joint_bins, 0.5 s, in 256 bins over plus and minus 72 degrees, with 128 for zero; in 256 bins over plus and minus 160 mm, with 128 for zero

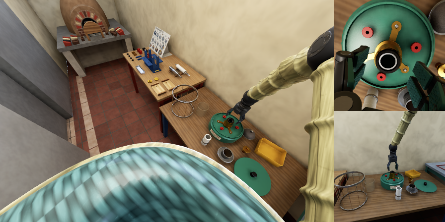R joints 117 -16 4 84 7 -32 25, 812 -21 901, 0 0 -100, -26 -97 0, 78. Torso joints 780. Base. Camera 107 49 1621, 46 40 -80, 66 -75 0

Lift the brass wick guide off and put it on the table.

123 127 127 125 128 130 129 162 128 128 128 128
